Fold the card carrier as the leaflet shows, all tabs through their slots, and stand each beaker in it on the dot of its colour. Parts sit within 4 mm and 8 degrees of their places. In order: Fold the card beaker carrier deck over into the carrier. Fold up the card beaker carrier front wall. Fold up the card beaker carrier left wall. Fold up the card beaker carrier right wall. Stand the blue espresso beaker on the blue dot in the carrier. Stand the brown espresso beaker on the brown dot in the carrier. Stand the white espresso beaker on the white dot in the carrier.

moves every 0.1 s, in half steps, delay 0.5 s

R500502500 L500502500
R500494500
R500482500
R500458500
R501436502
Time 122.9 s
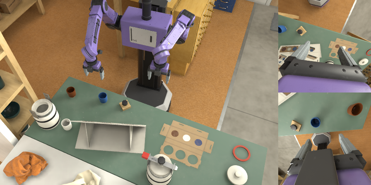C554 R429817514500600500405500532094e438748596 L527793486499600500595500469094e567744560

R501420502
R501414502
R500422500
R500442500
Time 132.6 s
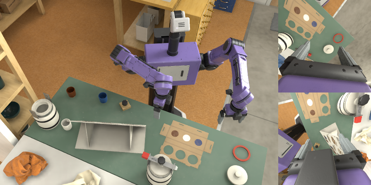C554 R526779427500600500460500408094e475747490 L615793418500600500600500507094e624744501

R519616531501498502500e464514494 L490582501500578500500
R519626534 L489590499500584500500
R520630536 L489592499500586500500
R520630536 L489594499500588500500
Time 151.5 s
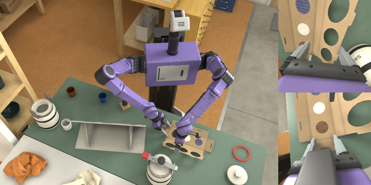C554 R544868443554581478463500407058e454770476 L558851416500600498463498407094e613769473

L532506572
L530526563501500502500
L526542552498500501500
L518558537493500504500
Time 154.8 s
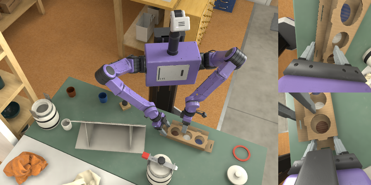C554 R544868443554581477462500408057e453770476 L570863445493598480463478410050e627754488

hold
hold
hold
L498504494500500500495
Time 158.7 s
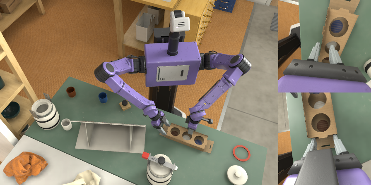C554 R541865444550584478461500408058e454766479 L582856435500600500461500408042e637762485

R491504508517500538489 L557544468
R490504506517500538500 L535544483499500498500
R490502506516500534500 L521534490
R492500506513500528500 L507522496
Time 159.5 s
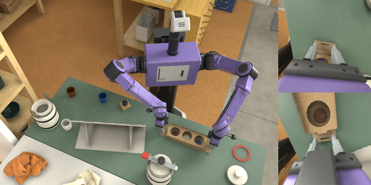C554 R536865446511599495461500408047e470760475 L609863417500600501461500408047e646772482

hold
hold
hold
hold
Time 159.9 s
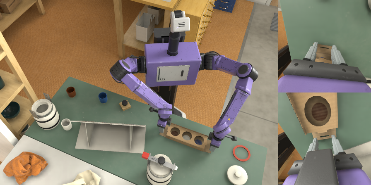C554 R536865447500600500461500408047e475759474 L609865416500600500461500408047e646773481

L497502500
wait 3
R487504503 L512504495
R474506506499498498500 L522508492
R467516510 L529514488500498500500
R471526512 L527522488
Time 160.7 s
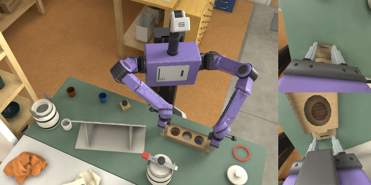C554 R536865447499600500461500408047e475760474 L609865416500600500461500408047e646773481

R481530508 L518528493e509518495
R491526502 L507530496
R502516499 L498522501
R506508498 L494510502
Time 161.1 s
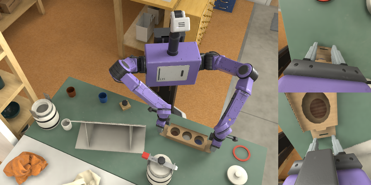C554 R532866448500600500462500408047e472759475 L612866415500600500461500408047e647774481

R509504498 L491504505
R510500497 L488500505
R507492496e497500500 L490494503
R509482495e491496505 L490484503
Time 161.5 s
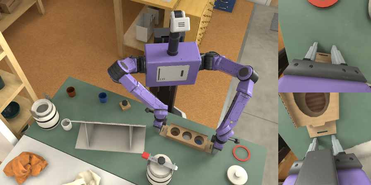C554 R530870449500600500462500408047e472760474 L614870414500600500462500408047e648777480

R512474495 L488478505
R513474494 L485476507
R518476493 L482478507
R519480492 L481480508
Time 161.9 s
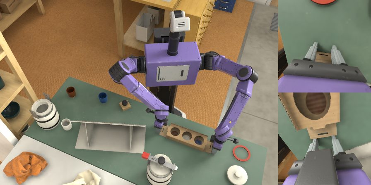C554 R531870449500600500462500408047e473761474 L613870415500600500462500408047e647776480

R523486491 L478486508
R527496488 L477494509
R529502488 L474500509
R529502488 L474502509
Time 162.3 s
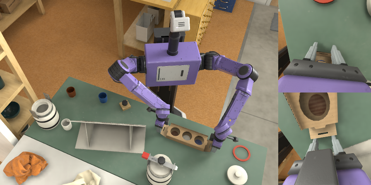C554 R533865448500600500462500408047e473759475 L611865415500600500462500408047e647774481

R525502489 L477502509
R521502490 L479500510
R516504494 L481500508
R513504494 L484502506
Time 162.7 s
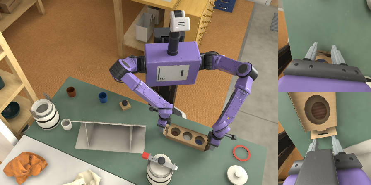C554 R537863446500600500462500408047e476759474 L607863417500600500462500408047e645772481

hold
R507502496
hold
hold
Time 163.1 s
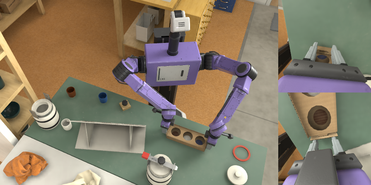C554 R540863445500600500462500408047e478760473 L604863418500600500462500408047e644771481

R504498499 L496498501
R500492500 L500492500
R494474502 L506472498
R488454505e467484523 L510448497
R487434506 L513422497
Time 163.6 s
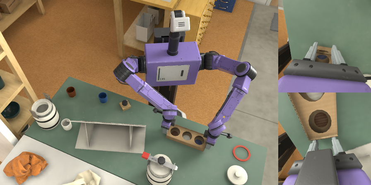C554 R541863444499600500462500408047e480760473 L603863419501600500462500408047e643770481

R490424506 L510404497e509472529
R493432504 L506394498e505468530
R497450503 L503390497e501468528
R498474501 L502390499
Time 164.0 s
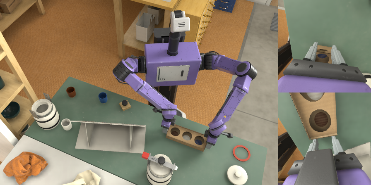C554 R540859444500600500462500408047e477758475 L604858418500600500462500408047e644769483

L500390500
L500392500
L500400500
L500420500
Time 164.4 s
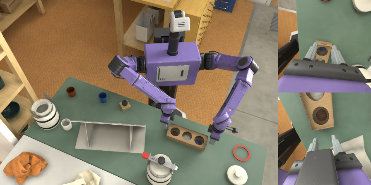C554 R539846445500600499462500408047e472755480 L605840418500600500462499408047e645763488

L500444500
L500472500
L500490500
hold
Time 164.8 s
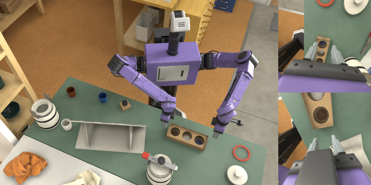C554 R539845445500600500462500408047e472754481 L605820418500600500462500408047e643758492

hold
R500502500 B500500499
B495500491
B487500477
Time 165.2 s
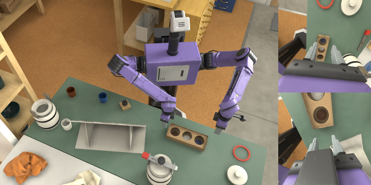C554 R539845445500600500462500408047e472754481 L605813418500600500462500408047e641756493

L497500503 B479501461
R495500507 B472501447
R494500505 L492498506 B466502437
B462502431
B461503429
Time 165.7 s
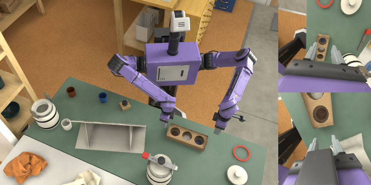C554 R536845447500600500459500409047e470754485 L602813418500600500459500409047e640756493

B462502432
B466502439
B472501449
B479501461
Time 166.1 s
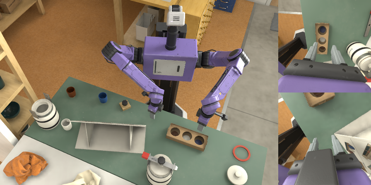C554 R518845466500600500443500418047e460754514 L577813425500600500444500417047e628755491

B487501477
R503504495 L503506495 B496500490
B503500491
L503504495 B507500479
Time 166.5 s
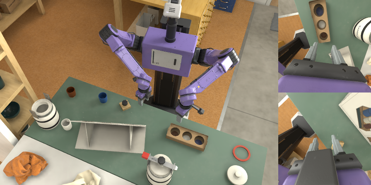C554 R503845488500600499429500429047e455754546 L554812437500600500429500429047e616755493

L497504497 B510500463
R494502502 B514500450
B517499440
B519499433
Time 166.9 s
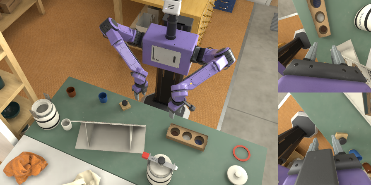C554 R500845493500600499426500433047e455754553 L548812440500600500426500433047e613755492

L497504500 B520499428
B521499425
R500502503 B521499423
B521499424
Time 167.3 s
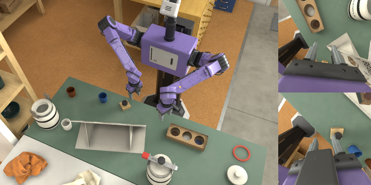C554 R486845496500600500417500444047e450754562 L527812437500600500417500444047e598755480

B520499428
R500502500 B518499435
B516499445
L504500499 B513499457
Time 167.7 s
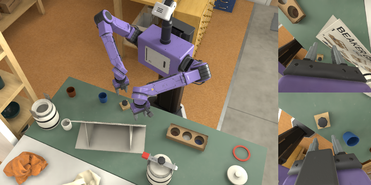C554 R465845505500600500407500463047e444754578 L491813438500600500407500463047e571755465

B509500469
B505500483
R506500498 L506500498
hold
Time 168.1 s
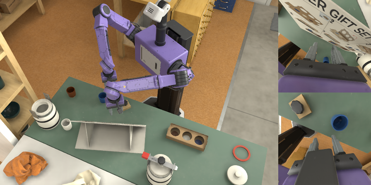C554 R448845517500600500402500482047e441754592 L461813446500600500402500481047e544755457

R503502497
hold
hold
hold
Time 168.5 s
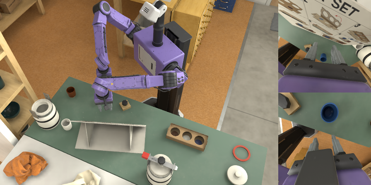C554 R443845521500600500401500488047e441754597 L452813450500600500401500488047e535755456

hold
hold
R486502499500500500506 L498510513500500500506
R466502497500500500521 L492522531500500500522
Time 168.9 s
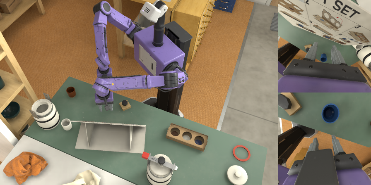C554 R444845521500600500401500487047e441754596 L453813449500600500401500487047e536755456

R434504493 L484538558
R408506494500500500517 L478552579500500500516
R389506492 L475564597
R379504490500500500509e466538494 L472570606500500500509
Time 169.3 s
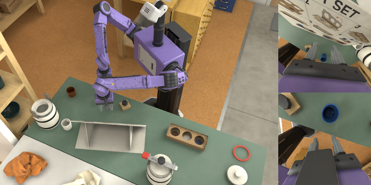C554 R444845521500600500401500487047e441754596 L453813449500600500401500487047e536755456

R375504488e467542489 L473570610
R375504488e470544483 L473572610
R375506488e474544475 L473570610
R377506489500498503500e477544470 L473572607
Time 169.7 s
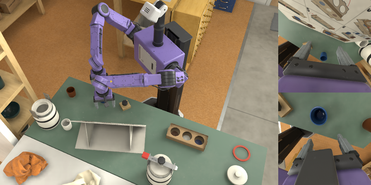C554 R429845519500600500401500487085e437758596 L449821462500600500401500487085e532755459

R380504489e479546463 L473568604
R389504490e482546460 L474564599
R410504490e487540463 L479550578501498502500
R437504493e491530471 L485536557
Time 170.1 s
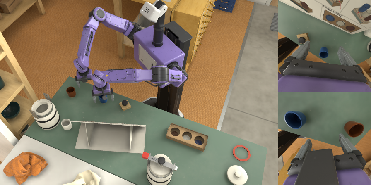C554 R407846517501600500401501487094e431766593 L444833481500600500401500487094e522755465

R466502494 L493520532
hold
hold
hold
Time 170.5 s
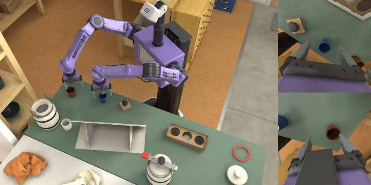C554 R387846515501600500401501486094e428775586 L439844498501600500401500487094e512758474

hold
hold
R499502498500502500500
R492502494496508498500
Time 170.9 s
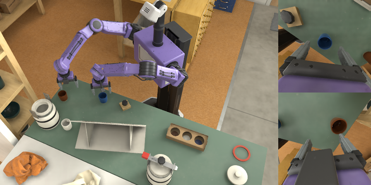C554 R383846515500600500401500486094e427777584 L438846503500600500401500486094e510759476

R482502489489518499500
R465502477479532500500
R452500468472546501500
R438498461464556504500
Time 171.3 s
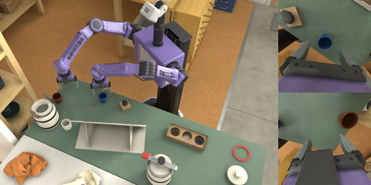C554 R383846514500600500401500487094e427777584 L438846503500600500401500486094e510759476

R433498458461560507500
R431498459462562511500
R434498462463558513500
R446496470472546513500
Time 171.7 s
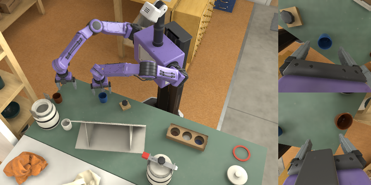C554 R377846511499599490400500504094e427779584 L438846502500600500401500486094e510759476

R461496478479534510500
R478498487
R491500492495508504500
hold
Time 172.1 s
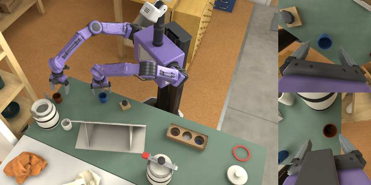C554 R366846504487595470408500540094e426781584 L438846502500600500401500486094e510759476

R500502500
hold
R501504502 L500504500
R501516502 L500516500
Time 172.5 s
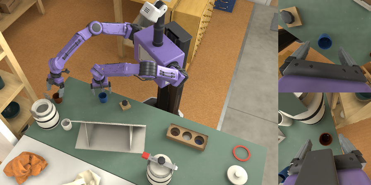C554 R361845501478591465415501553094e426781583 L438846502500600500401500486094e510759476

R501530502 L499532498
R500548503498500501500e491516508 L500548497
R500556503 L499558498
R501554502 L500554500
R501540502 L500542500
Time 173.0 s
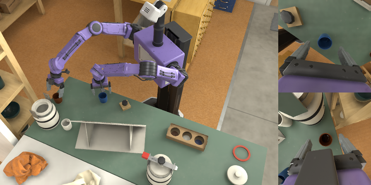C554 R361845501478591464415500553094e426780583 L438847502500600500401500486094e510759476

R503524500 L501524502
hold
hold
R500502500500500500474 L500502500500500500474
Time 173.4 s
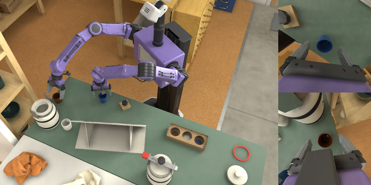C554 R361853501477590464415500553094e425784583 L438855502500600500401500486094e507762476

hold
hold
hold
R500500500500500500477 L500500500500500500477
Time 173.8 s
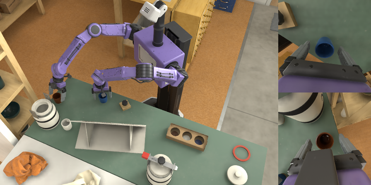C554 R361857501477590464415500553094e424785583 L438859502500600500401500486094e506763476

hold
hold
hold
hold
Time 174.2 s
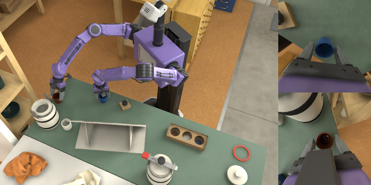C554 R361857501477590464415500553068e424785583 L438859502500600500401500486068e506764476

hold
hold
hold
L503500500
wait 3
R500488500 L500492500
R501474502 L500480500
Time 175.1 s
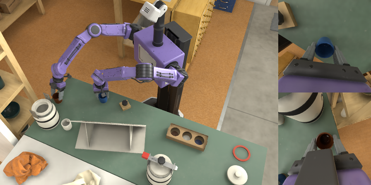C554 R361857501477590464415500553056e424785583 L438859502500600500401500486056e506763476

R501450502 L500460500
R507430505 L503442500e522480495
R511410507 L503426500
R518398511 L502416499
R520390514 L500412500
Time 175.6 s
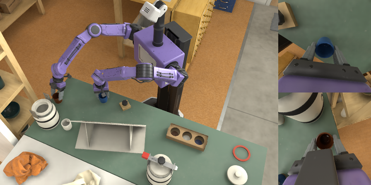C554 R361856501477590464415500553056e425784583 L438858502500600500401500486056e507763476

R524386519 L500412500
R527384519e522450529 L501428502
R527382519 L501450502
R527384519 L500474500
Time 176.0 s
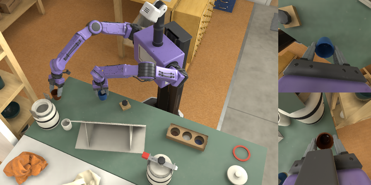C554 R362843502477590464415500553056e427777586 L438847502500600500401500486056e511759475

R526384518
R526384518 L500498500
R528384518
R527386519
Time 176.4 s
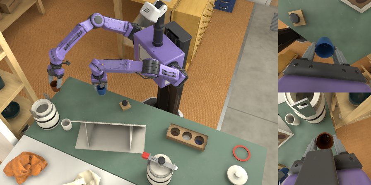C554 R366823505477590464415500553056e431768591 L438832502500600500401500486056e515755476

R526394518
R519416513
R515442508
R508470504
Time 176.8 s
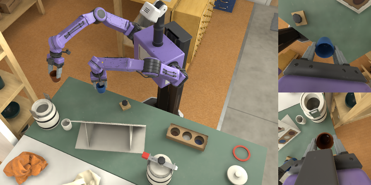C554 R369805508477590464415500553056e434762593 L438830502500600500401500486056e515754477

hold
R501498502
hold
hold
